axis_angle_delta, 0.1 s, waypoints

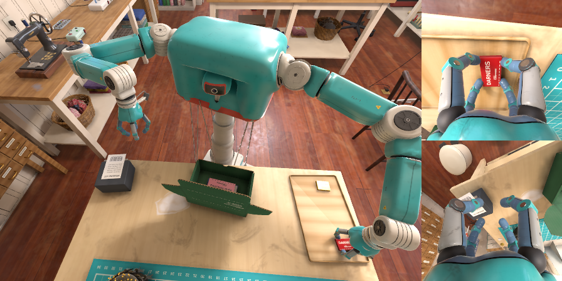R 403 -186 1123, 17 0 -98, 69 71 12, 43, tips 0 -28 123, 28 0 123, 0 28 123, -28 0 123. L 381 640 917, 0 -1 -100, 31 95 -1, 47, tips 0 29 123, 34 0 123, 0 -32 123, -30 0 122. Base. Camera 674 273 1683, -52 -27 -81, -44 90 -2

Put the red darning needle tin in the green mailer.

right position: 0.1 -0.1 0.0; rotation: 0.04 0.98 0.20 0.4; gripper: 4.2; thumb: 0.0 0.1 0.0; index: 0.0 0.0 0.0; middle: 0.0 0.0 0.0; ring: 0.0 0.0 0.0
left position: -0.9 -4.9 5.0; rotation: -0.15 -0.99 0.01 0.2; gripper: 3.3; thumb: 0.0 -1.3 -0.5; index: -2.0 0.0 -0.7; middle: 0.0 2.0 -0.7; ring: 1.8 0.0 -0.7
base: 0.0 0.0 0.0
